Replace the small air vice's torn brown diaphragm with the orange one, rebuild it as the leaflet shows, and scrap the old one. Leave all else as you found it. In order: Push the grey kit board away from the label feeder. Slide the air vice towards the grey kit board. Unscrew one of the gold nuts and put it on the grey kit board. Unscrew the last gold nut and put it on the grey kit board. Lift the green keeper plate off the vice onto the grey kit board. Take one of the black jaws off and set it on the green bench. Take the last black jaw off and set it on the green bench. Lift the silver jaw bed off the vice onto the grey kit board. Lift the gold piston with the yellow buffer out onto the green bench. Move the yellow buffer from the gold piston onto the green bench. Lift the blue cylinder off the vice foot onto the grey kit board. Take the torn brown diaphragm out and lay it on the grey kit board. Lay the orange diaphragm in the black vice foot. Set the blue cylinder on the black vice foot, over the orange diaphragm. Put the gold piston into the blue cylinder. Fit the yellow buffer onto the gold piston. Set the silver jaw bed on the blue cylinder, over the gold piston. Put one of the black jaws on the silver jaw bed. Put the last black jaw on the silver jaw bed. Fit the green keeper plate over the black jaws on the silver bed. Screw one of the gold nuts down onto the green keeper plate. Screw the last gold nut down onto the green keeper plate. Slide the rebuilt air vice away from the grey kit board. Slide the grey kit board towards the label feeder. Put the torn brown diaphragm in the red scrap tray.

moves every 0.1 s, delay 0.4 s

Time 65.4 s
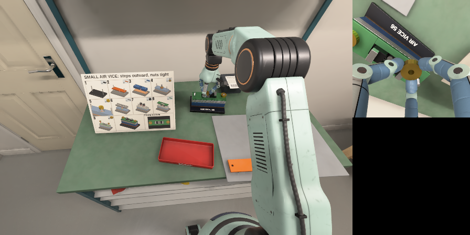C552 R540636399500600501400500502024t500480646i517510646m483510646e546545319 E495552

R518513484500555500500
R518514484499554499500
R517515484499555499500
R517517484500556499500
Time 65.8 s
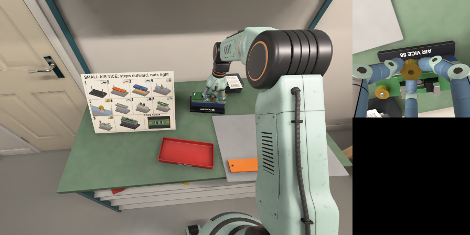C552 R547641392500600501435500576024t500480646i517510646m483510646e550540315 E495552

R517519484500555499500
R518522484500555500500
R517525485500553500500
R514529488500543499500
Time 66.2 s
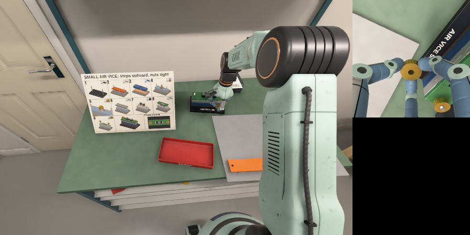C552 R555648385500600500514500599024t500480646i517510646m483510646e553538314 E495552

R509529491500530499500
R504520495500516500500
R501509498t500505498i492497497m508495496
R500503499t500502499i497499499m503498499
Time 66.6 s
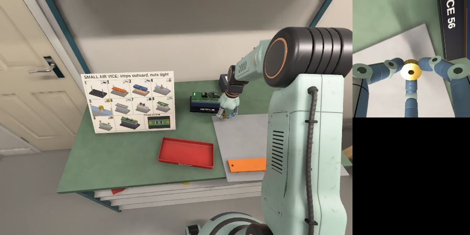C552 R563659379500600500581500558024t500480646i517510646m483510646e557538314 E495552

R500501500t500499500i501501500m499501500
Rt500497500i503501500m498502500
Rt500495500i504502500m496503500
hold
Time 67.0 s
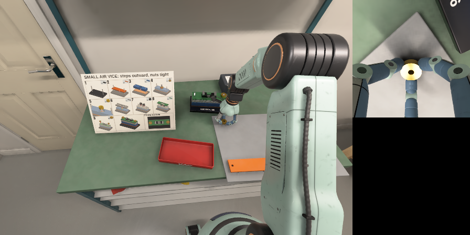C552 R564666377500600500592501540025t500480646i517510646m482510646e559542317 E495552

Ri503502500m497502500
R500498500t500499500m498501500
R500491500t500499500
R500481501500501499500
